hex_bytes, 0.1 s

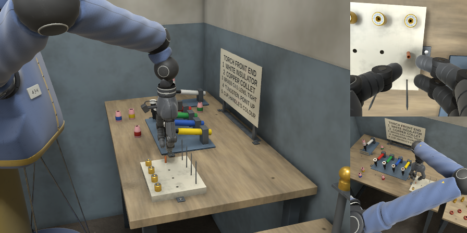R -37 518 1040, -1 100 2, -25 -3 97, 17, tips 0 -21 176, 15 19 178, -15 19 178. Base. Camera 611, -1 37 93, 100 2 0

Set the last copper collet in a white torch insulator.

7F87FB8528017E87E2E40800800800800800800800800800800800800
